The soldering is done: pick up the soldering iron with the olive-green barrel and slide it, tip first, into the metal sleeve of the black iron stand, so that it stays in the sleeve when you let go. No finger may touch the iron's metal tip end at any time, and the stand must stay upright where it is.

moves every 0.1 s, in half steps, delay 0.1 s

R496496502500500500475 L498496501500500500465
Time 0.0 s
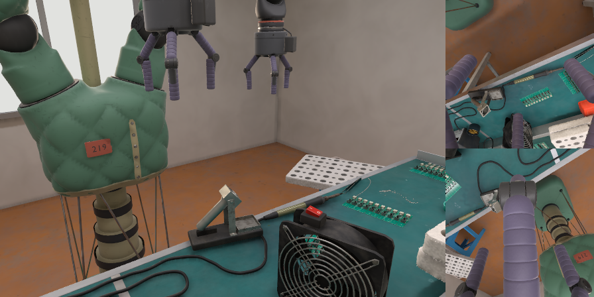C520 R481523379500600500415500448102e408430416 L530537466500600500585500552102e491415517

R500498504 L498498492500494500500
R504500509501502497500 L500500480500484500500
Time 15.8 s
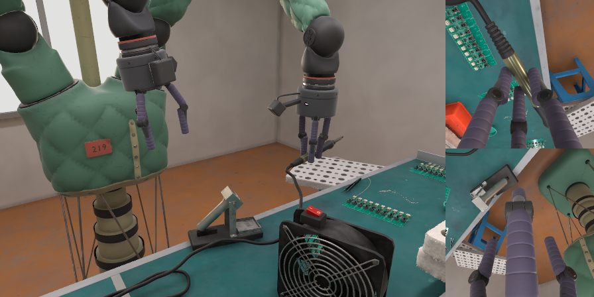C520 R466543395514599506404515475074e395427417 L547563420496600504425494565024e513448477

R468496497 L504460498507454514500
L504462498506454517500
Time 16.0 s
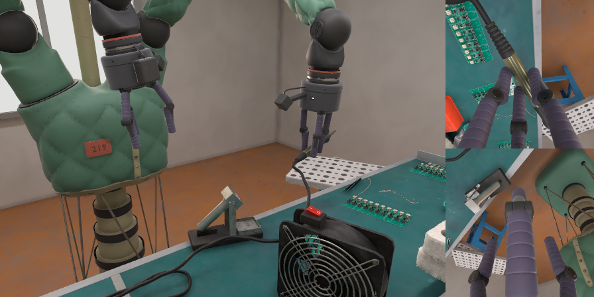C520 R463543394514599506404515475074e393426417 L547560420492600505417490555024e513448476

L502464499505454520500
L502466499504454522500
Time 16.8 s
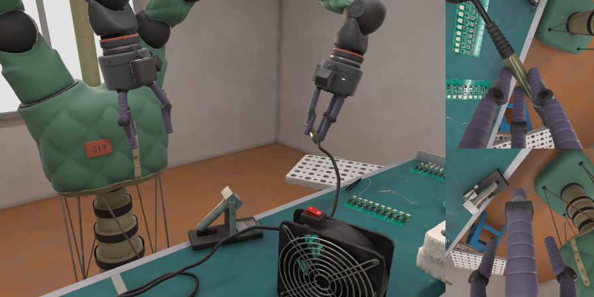C520 R463543394513599506404514475074e393426417 L549551419465594494406466510024e518451480

L501474497487458524500
L500476500484458523500
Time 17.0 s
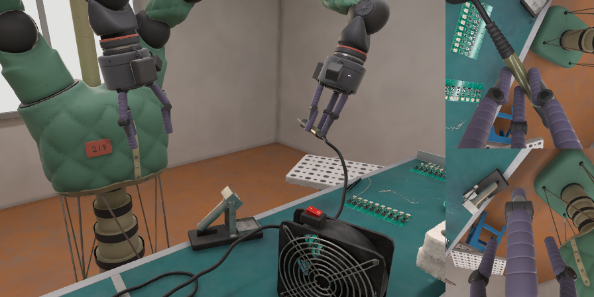C520 R463543394513599506404514475074e393426417 L549549419460591486408460500024e519451482

L499476498483458521500
L500478500481458520500
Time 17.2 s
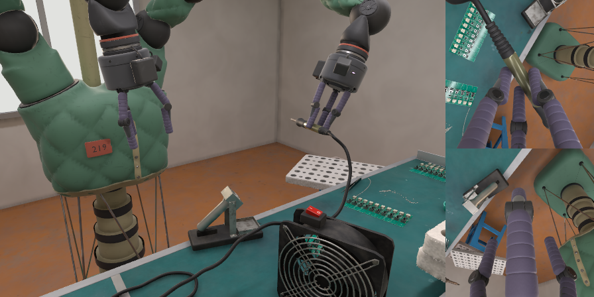C520 R463543394513599506404514475074e393426417 L549548418457587477412454492024e520450485

L499480498480458518500
L499482498477456517500
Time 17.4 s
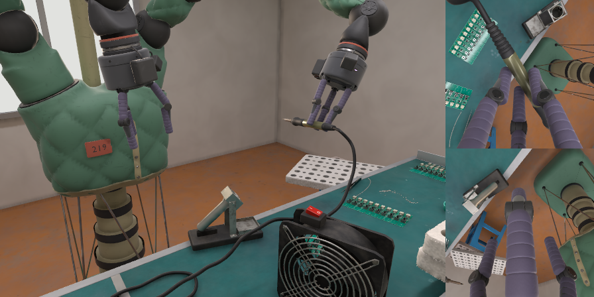C520 R463543394513599506404514475074e393426417 L549547418455583468416448484024e521450488

L498480496476458516500
L496482497476458516500
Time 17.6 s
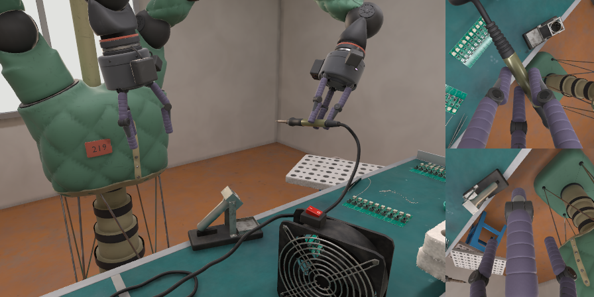C520 R463543394513599506404514475074e393426417 L549545418456579457421443478024e521448492

L497484499477460513500
L497486499478464510500
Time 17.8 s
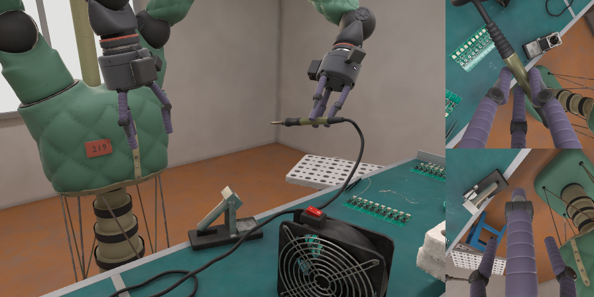C520 R463543394513599506404514475074e393426417 L549544417458574447426438473024e520447495

L498488501481472507500
L498492501488482503500
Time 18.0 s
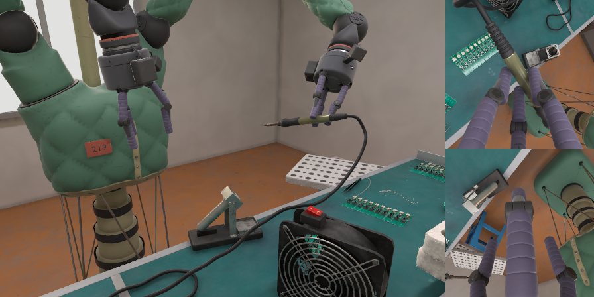C520 R463543394513599506404514475074e393426417 L549544417461569440430435470024e520446498

L498494501
L498496501498496501500
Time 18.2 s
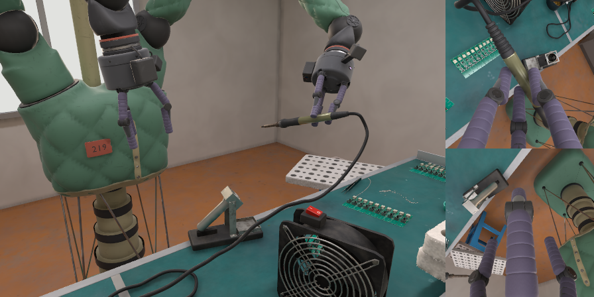C520 R463543394513599506404514475074e393426417 L549543417463568437432434469024e520445498

hold
hold
hold
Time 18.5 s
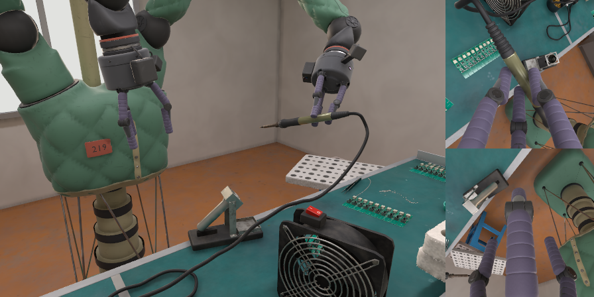C520 R463543394513599506404514475074e393426417 L549544417463568436432433469024e520445498

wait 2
L488498494494492501500
L481502489488486503500
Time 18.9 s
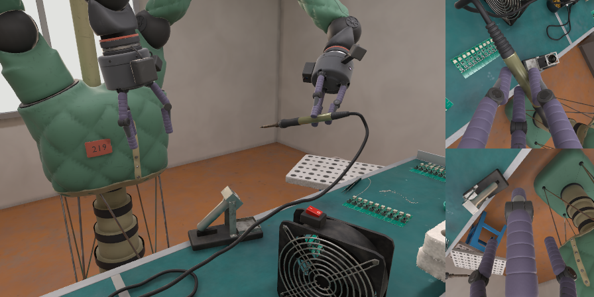C520 R463543394513599506404514475074e393426417 L549544417463567436432433469024e520445499

L473506484480476505500
L469508481474470506500e501500511
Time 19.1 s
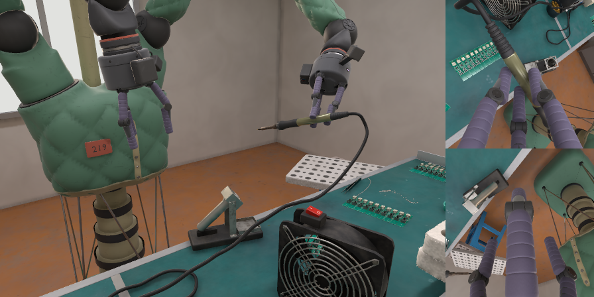C520 R463543394513599506404514475074e393426417 L547544416466564431435431468024e519445499

L472506482471466505500
L475508485469464504500
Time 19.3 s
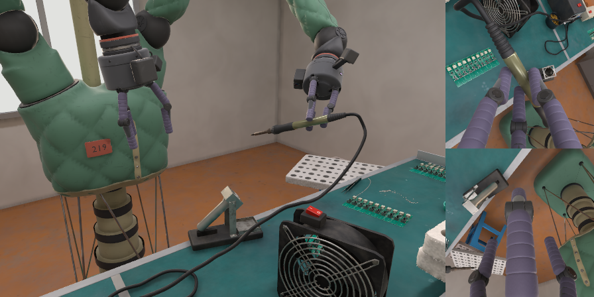C520 R463543394513599506404514475074e393426417 L545545414471557423439427469024e519445500

L479508488468464502500
L481506492467464500500
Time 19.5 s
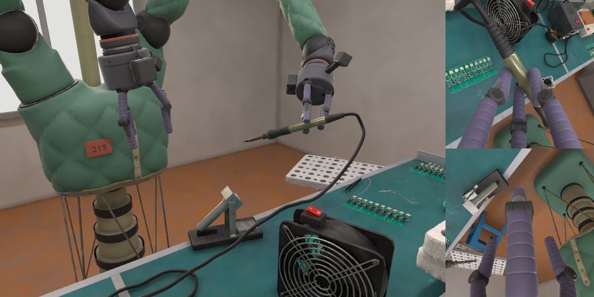C520 R463543394513599506404514475074e393426417 L543546413478550416443424469024e519445502

L483504492467464496500
L486504493468464493500
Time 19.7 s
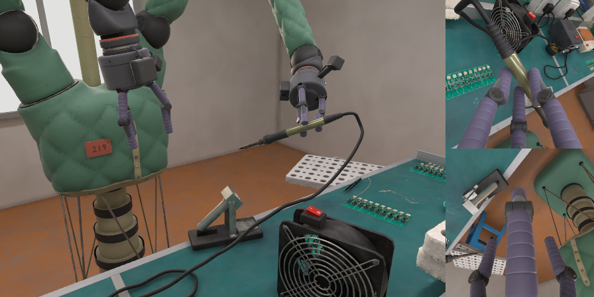C520 R463543394513599506404514475074e393426417 L542547412487542410446421471024e518447502

L488502494469464490500
L491502495469464490500
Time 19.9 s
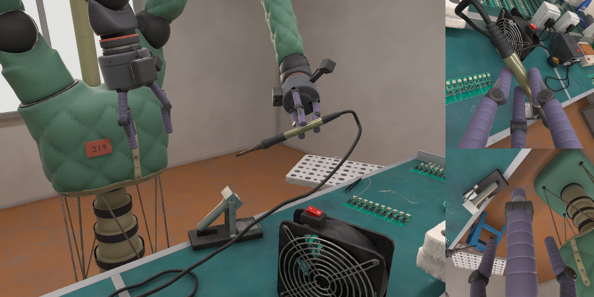C520 R463543394513599506404514475074e393426417 L541547411497534406447420473024e518449502

L492500497470464488500
L493500499471464485500
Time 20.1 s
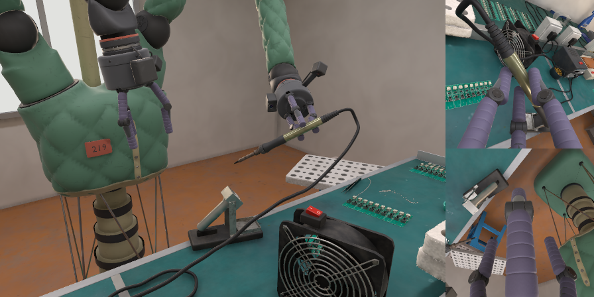C520 R463543394513599506404514475074e393426417 L540548411507526404447419475024e517452501

L496500500472464482500
L494500501473464480500
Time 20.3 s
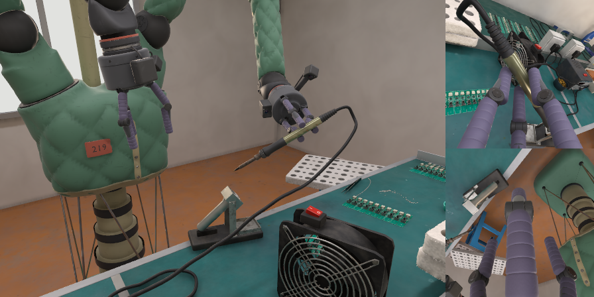C520 R463543394513599506404514475074e393426417 L540548411517517403446419476024e517456500

L488506499478470482500
L481512498484478485500
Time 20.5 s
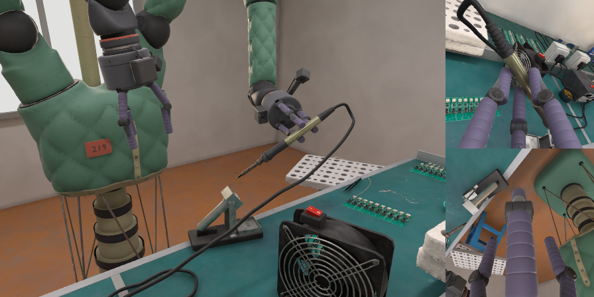C520 R463543394513599506404514475074e393426417 L539548410527509404444420477024e517460498

L473518495
L465524492
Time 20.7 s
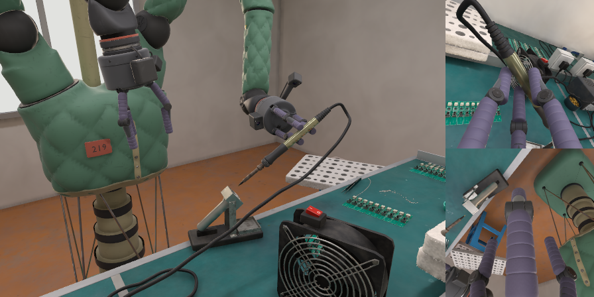C520 R463543394513599506404514475074e393426417 L538550410531506405443421477024e517464495

L455532490499496498500
L448538489500498500500
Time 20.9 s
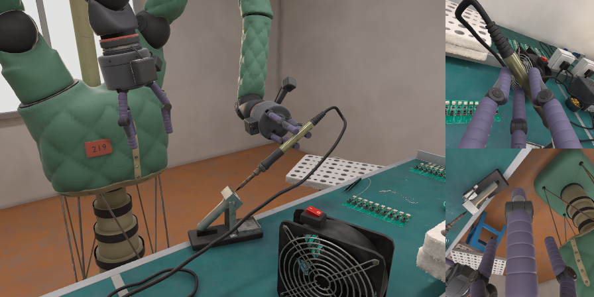C520 R463543394513599506404514475074e393426417 L535553409532505405443422476024e517466494

L445540486
L448540487
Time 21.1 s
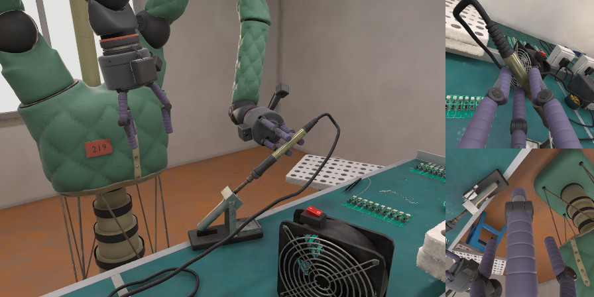C520 R463543394513599506404514475074e393426417 L530556408533505406443422476024e516470491

L455534488
L463528491
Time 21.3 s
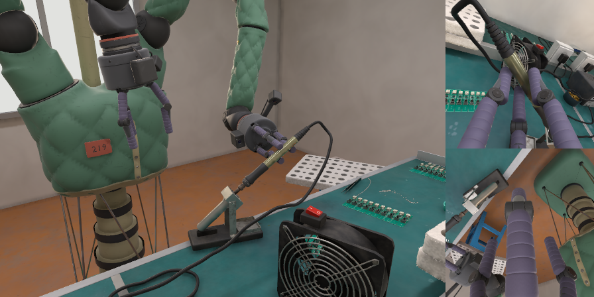C520 R463543394513599506404514475074e393426417 L527560407533505406443422476024e516473489

L475516494
L486506498
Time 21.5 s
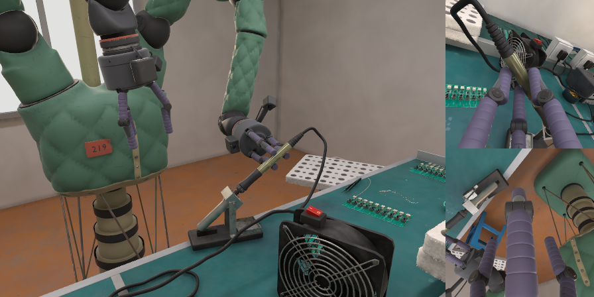C520 R463543394513599506404514475074e393426417 L524562407533505406443422476024e516475487

hold
hold
